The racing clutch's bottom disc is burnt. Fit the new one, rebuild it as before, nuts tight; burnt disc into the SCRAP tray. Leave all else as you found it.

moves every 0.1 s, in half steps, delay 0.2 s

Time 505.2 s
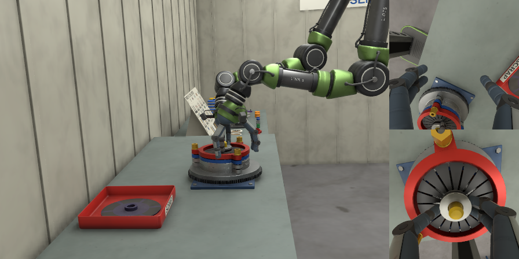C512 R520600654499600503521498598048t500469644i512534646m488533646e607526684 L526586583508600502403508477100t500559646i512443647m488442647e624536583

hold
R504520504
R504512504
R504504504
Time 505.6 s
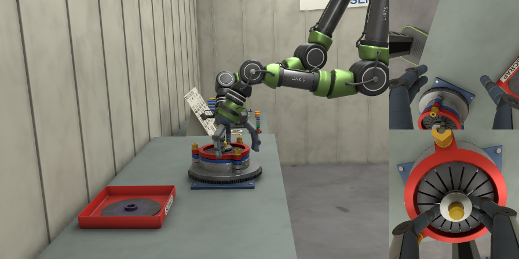C512 R520601654498600503521497598048t500470644i512535646m488534646e607525684 L526585583508600502403508477100t500559646i512442647m488442647e624536583

R504498504
R504496504
hold
hold
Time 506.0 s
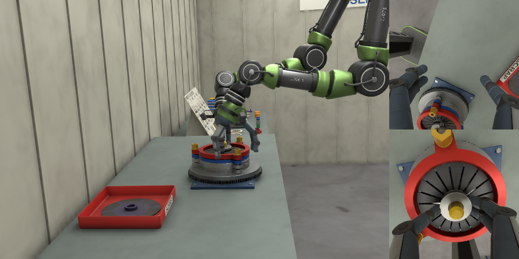C512 R520600654499600503521497598048t500470644i512535646m488534646e608526684 L525586583508600502403508477100t500559646i512442647m488442647e624536583

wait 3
Rt500527490i500476494m500477494
Rt500509498i500492499m500492499
Rt500499500i500501500m500501500
Rt500498500i500502500m500502500
Rt500498500i500503500m500503500
Rt500497500i500504500m500504500
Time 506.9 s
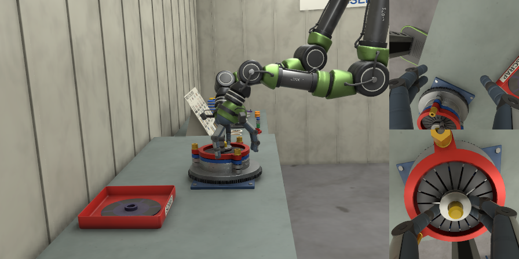C512 R520600654499600503521497598052t500467644i512536646m488535646e608526684 L525586583508600502403508477100t500559646i512442647m488442647e624536583

R502500500t500486501i500512500m500512500
Rt500476501i500519500m500519500
Ri500517500m500519500
hold
hold
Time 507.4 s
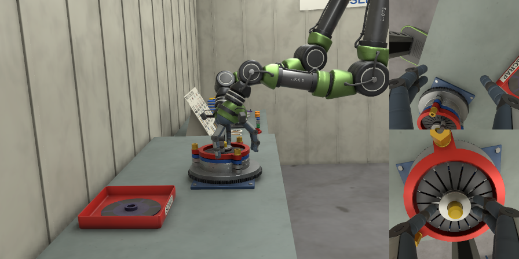C512 R520600654499600503521497598076t500453645i512547647m488546647e608526684 L525586583508600502403508477100t500559646i512442647m488442647e624536583

Rm500502500
R502494502
R502474502
R504450504
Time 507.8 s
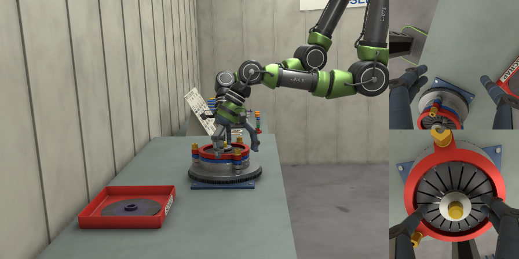C512 R520600654499600503521497598099t500441645i512557647m488558647e608526684 L525586583508600502403508477100t500559646i512442647m488442647e624536583

R507428511
R514420527
R527436560
R539460593500500498500
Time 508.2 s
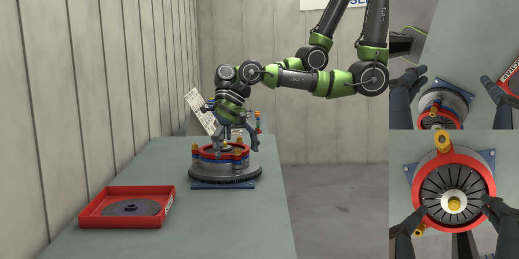C512 R520592655499600503521498598100t500441645i512557647m488558647e610527684 L525586583508600502403508477100t500559646i512442647m488442647e624536583

R547480619
R552492630
R555496634500500498500
R557498634
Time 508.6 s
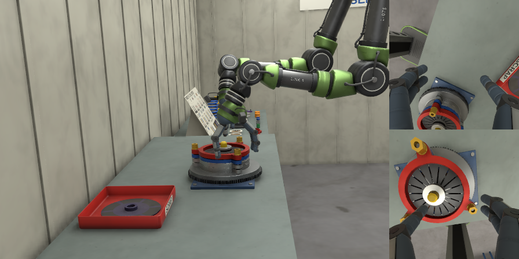C512 R526586669499600503521498598100t500441645i512557647m488558647e616530689 L525586583508600502403508477100t500559646i512442647m488442647e624536583

R555498634
R555500634
R555500634
R554500630
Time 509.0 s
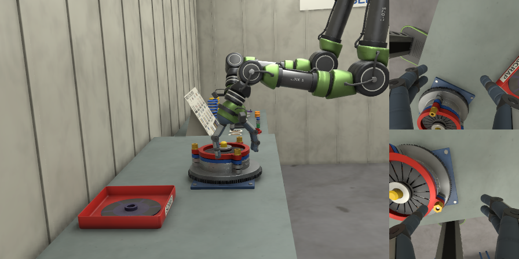C512 R534586691499600502521498598100t500441645i512557647m488558647e623533694 L525586583508600502403508477100t500559646i512442647m488442647e624536583

R549498614
R541498593
R527498562
hold
